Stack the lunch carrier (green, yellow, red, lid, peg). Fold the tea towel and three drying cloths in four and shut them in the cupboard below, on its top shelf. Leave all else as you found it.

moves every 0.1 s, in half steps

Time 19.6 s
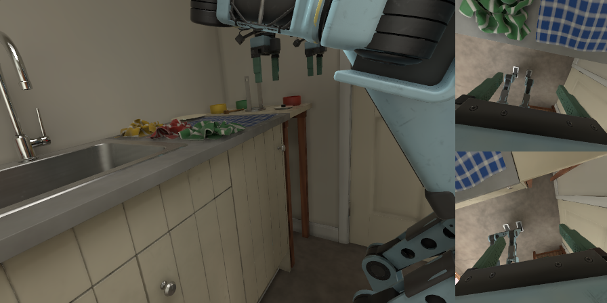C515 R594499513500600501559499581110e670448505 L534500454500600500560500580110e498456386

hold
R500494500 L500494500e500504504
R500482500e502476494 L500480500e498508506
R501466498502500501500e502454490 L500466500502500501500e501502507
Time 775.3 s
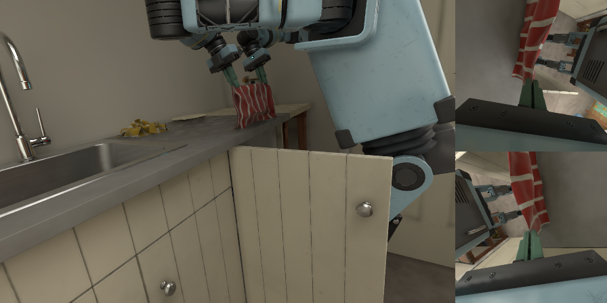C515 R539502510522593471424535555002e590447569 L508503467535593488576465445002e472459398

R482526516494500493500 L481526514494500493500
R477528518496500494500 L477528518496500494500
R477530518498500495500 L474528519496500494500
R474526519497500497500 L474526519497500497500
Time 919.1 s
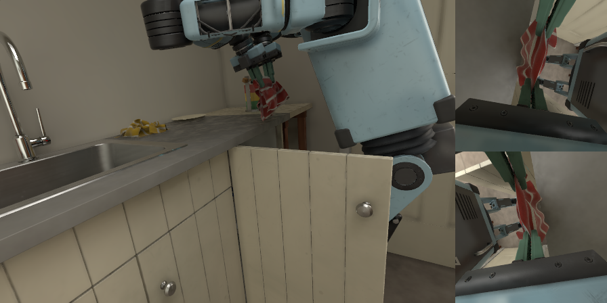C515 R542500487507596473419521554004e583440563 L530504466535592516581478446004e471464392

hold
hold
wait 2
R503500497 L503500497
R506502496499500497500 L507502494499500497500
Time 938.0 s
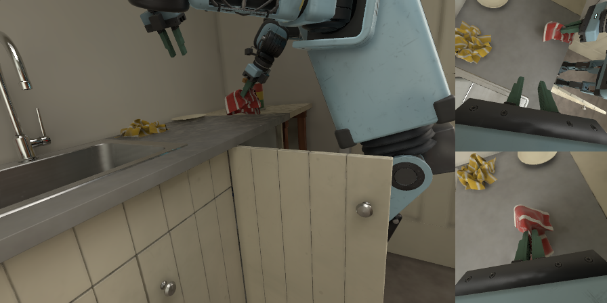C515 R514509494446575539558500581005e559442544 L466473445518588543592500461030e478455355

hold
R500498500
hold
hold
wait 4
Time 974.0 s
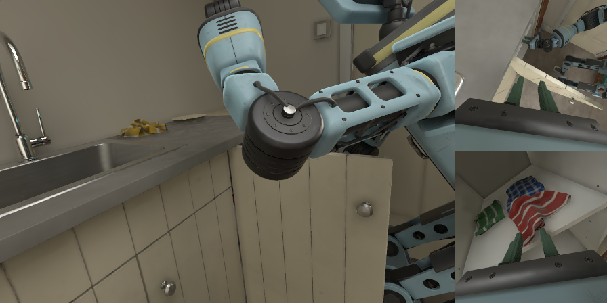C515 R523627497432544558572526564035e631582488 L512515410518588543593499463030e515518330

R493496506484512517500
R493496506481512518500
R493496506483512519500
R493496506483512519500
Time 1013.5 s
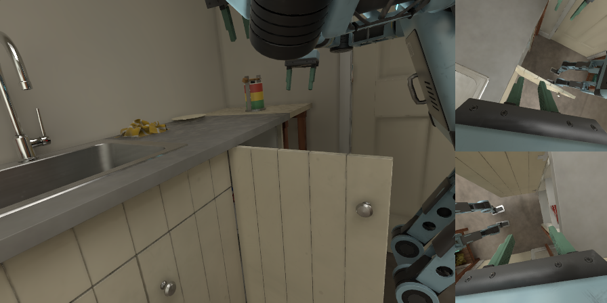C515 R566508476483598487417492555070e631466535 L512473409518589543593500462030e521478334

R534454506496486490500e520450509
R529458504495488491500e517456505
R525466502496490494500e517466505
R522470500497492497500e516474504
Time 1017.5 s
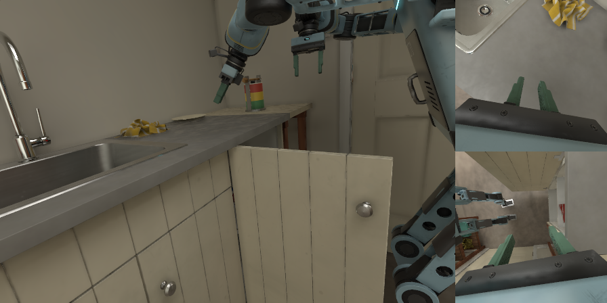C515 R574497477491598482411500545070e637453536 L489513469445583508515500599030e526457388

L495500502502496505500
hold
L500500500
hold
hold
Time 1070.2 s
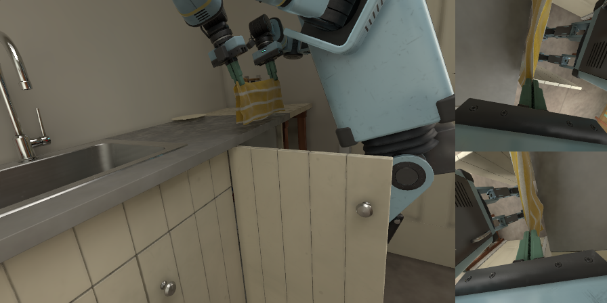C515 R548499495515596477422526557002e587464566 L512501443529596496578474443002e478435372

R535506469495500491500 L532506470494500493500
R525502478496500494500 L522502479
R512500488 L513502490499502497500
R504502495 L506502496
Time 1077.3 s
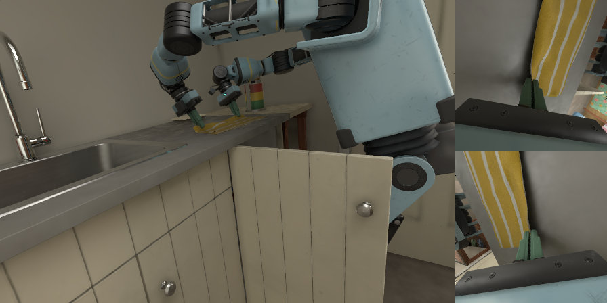C515 R508534526529590466427543553002e568480552 L471536475543589487573457447002e476463414

R493502506 L491502505
R497500503 L497500503
hold
hold
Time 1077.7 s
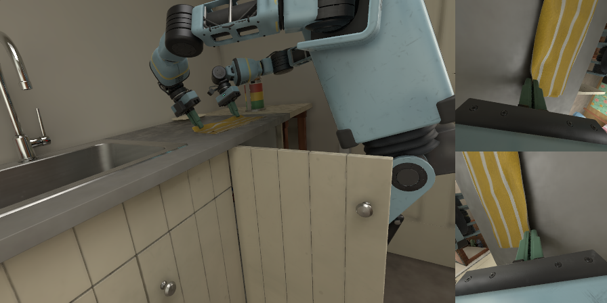C515 R507534527529590467427543553002e568480551 L470536475543589487573457447002e477463415

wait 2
R500500500500500500510 L500500500500500500510
R499498502500500500507 L498500499500500500506
R497498501500500500509 L497498501500500500510
R497498501
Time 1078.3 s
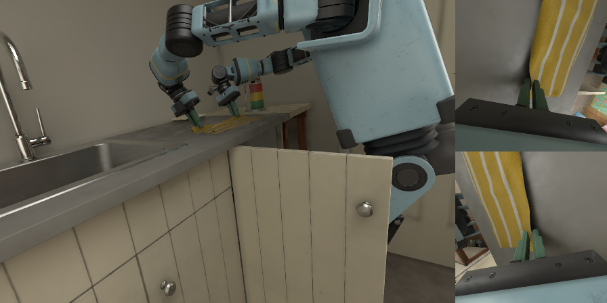C515 R506534527528590467427543554014e567480551 L470536475543589487573457447009e477463415

R497498501500500500508 L498498504500500500513
R496498505 L496500505
R493500506 L493500506
R490502509501500503500 L488500508501500503500
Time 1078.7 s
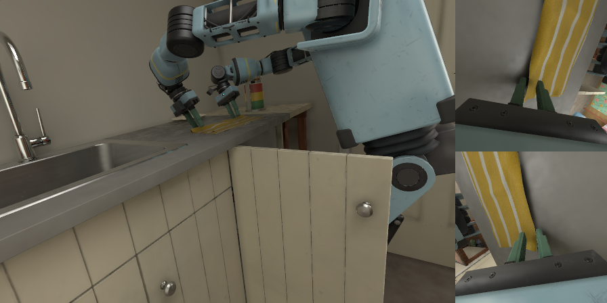C515 R506534528528590467427543553022e567480550 L469536476543589487573457447022e477464417

R484500513504500506500 L485500511504500506500
R480498516506500507500 L483500514506500507500
R480494516506498507503 L482496516505498509503
R481486514508496512500 L486486512508498512500
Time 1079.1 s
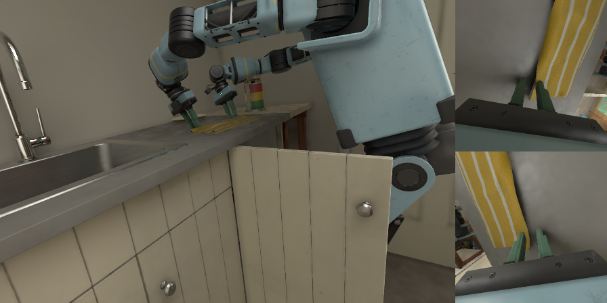C515 R502533530525592470425538554025e565479549 L465536479538592490575463446022e478464418

R484478513511496515500 L490476509511498515504
R489472511511498515500 L491470505511496515500
R491474507509498515500e513476516 L497472503510496513500
R493482506507498509500 L497480503507498509500
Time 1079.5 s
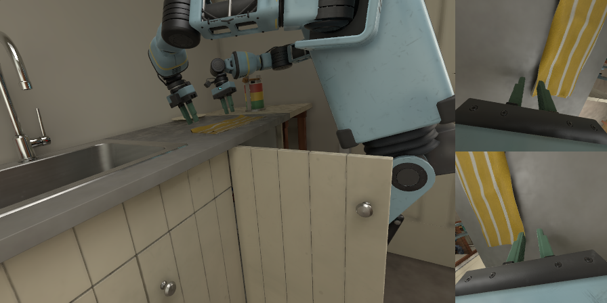C515 R499528533514596477420525555025e568474552 L464530481528596498580475445026e476457412

R494490504504498506500 L497490501504498506500
hold
R500498500
hold
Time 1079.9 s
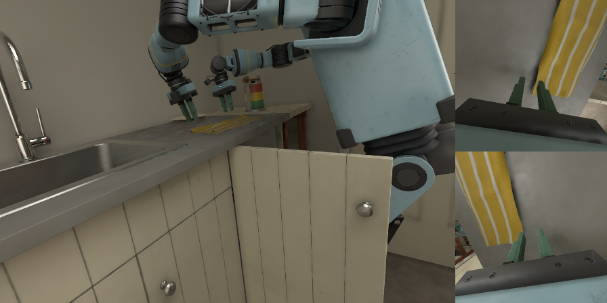C515 R498527533512597479419522555025e568473553 L463529481525597500581479445026e475456410

hold
R498498499500498500500 L504498500502498501500
R497498497501494503505 L511498500502494501504
R494494489500486504500 L520494498503486503500e496480479
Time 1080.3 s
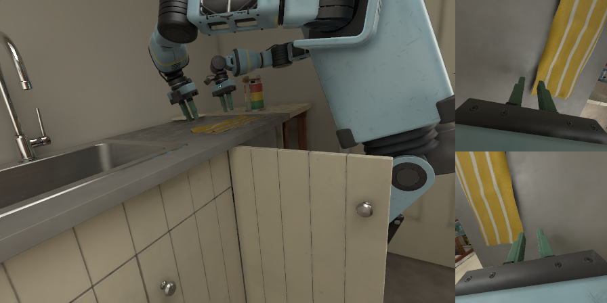C515 R498527533512597479418521554025e568473553 L464528481525597501582479446026e475455409

R491492485501480507509 L532492496504480506504e495472470
R490490483501476507500 L542488494506474507500e495468465
R489490480501472509504 L545488495508472508504
R488490477501470509500 L544490493508472508500
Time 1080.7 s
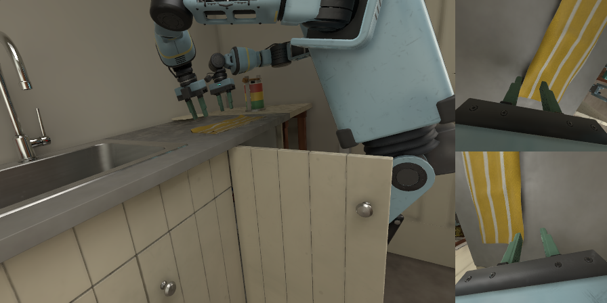C515 R496525529510598482409516538038e567472552 L473526480519598509592486462038e474449402

R487488479501472509504 L546488494506470507504
R487488479501472509500 L546488494506470507500
R489490480500472511504 L546488494508470508504
R489490480500472511500 L546486494508470508500e509462489
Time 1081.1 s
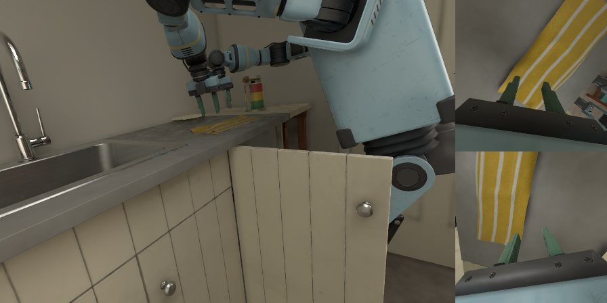C515 R493522524506599484402509517046e565471550 L483524478510598518598493483046e475442396

R489490480501472509504 L546488494507470505504e512456492
R488490477501470509500 L543490497507472505500e513462501
R491494476501470507503 L538494497506470507500
R492500477500470504500 L533498503505470504500
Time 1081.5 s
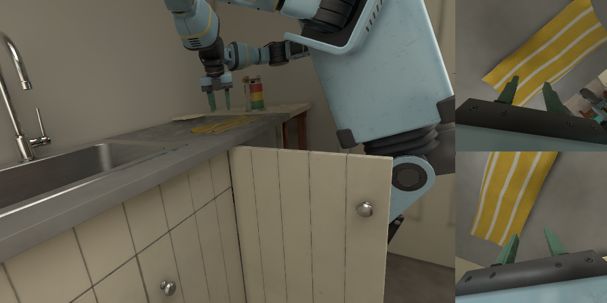C515 R491520520503599486400502494053e563471549 L492521477500597524600499505050e478434396

R495504476498470504500 L527504507503468503505
R499512476497470501500 L521510511504468502500
R500512474498470499504 L519512512504468502500
R500512474498468499500e487500484 L519512512504468502500
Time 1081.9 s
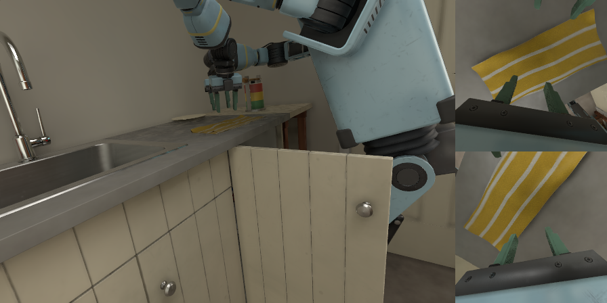C515 R490522514505599485404501472057e561472546 L497523480492596525596500528055e480431402

R500512474498468499503e487500484 L519512512504468502504
R502512475498470499500e487502484 L519512512504468502500
R501514472496470498500 L519514512504468502503
R499510476498470499500 L519512512504468502500
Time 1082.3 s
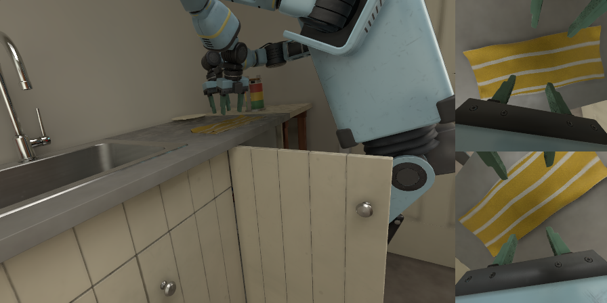C515 R490525508510598485414501450060e558472542 L501526482485596525586501550062e482430410

R499512476498468499504 L519514510504470502500e513500536
R500512474498468499500 L519512510504470502500e516498539
R502512475498470499500 L519512512504468502504
R500508478498472499500 L517510512504470502500
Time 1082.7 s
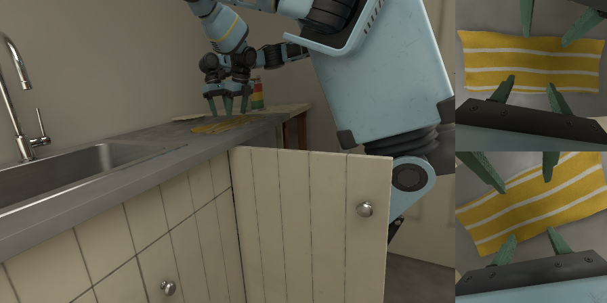C515 R491527503514598487428501431064e555474538 L506528485478595523572500569066e485431419

R500508480498476499500 L516510509502476501500
R500508485498484499500 L511508505502484501500
R501504492500490500503 L505504504502490501500
hold
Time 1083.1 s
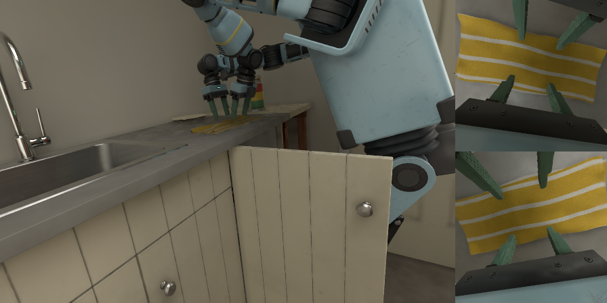C515 R491529500516598488438501422064e553475535 L508530486474594521562500579066e487432423

hold
hold
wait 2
R500504500 L500502500
R500508500 L500506500
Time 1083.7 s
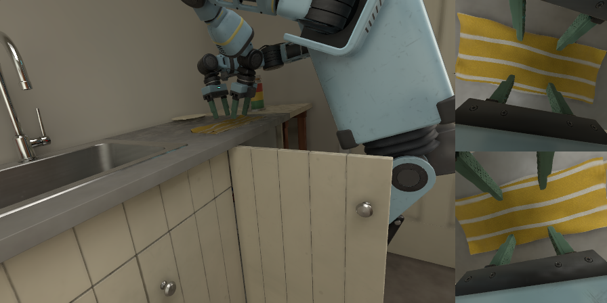C515 R491529500516598488438501421067e553475535 L508530486474594521562499579066e487432423

R500514500500498500500 L499514502500498500500
R500520500e502504496 L500520504
R502524501e503506497 L500524504500498500500
R502522501500498500500e503508499 L500522504
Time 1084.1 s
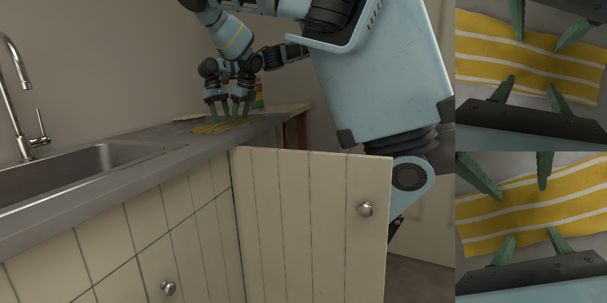C515 R491533500516598488439500421067e554476535 L508534487473594521561499579066e487435425

R503520499 L499520502
R500510500 L499510502
R500500500500500500497
R500500500500500500496
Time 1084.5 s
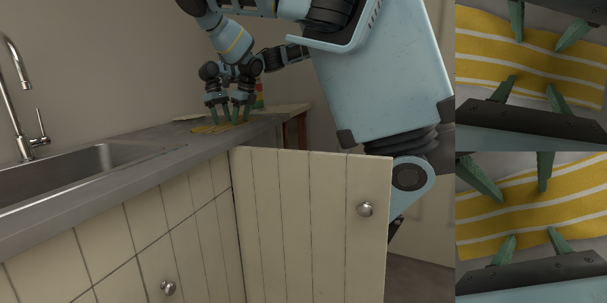C515 R491535500516598489440501420064e554478535 L508537488473594521561499580066e487437427

hold
R500500500500500500503
hold
hold
hold
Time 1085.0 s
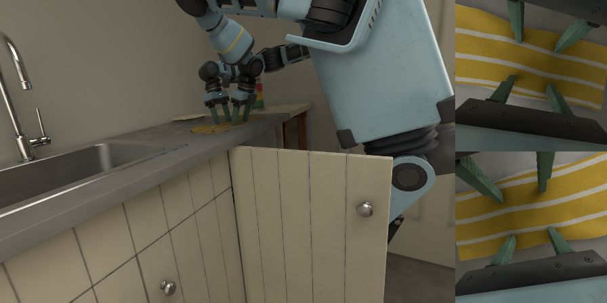C515 R491535500516598489440501420066e554478535 L508537487473594521561499580066e487437427

R500504500 L498502499
R500506500 L498504499
R501508498 L497506501
R503508499 L497506501
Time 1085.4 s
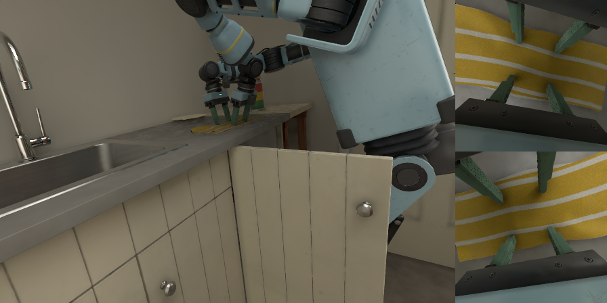C515 R491536500516598488440500420066e554478535 L508537488473594521561499580066e487437427

hold
R500508500
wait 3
R500506500
hold
hold
R500506500500500500500
R500508500
